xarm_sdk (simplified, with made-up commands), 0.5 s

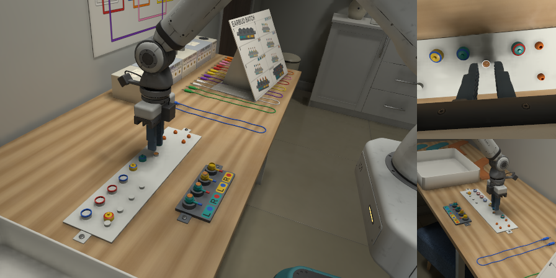R 651 5 43, 0 0 -100, -9 -100 0, 21. Base. Camera 375 597 464, 20 -83 -52, -95 -29 10
arm.set_servo_cartesian([651.4, 5.2, 43.0, 179.9, 0.1, -4.9])
arm.set_gripper_position(163)
base.move(0.0, 0.0, 0.0)

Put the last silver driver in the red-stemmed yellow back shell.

arm.set_servo_cartesian([648.5, 6.1, 27.3, 179.9, 0.1, -4.9])
base.move(0.2, 0.0, 0.0)
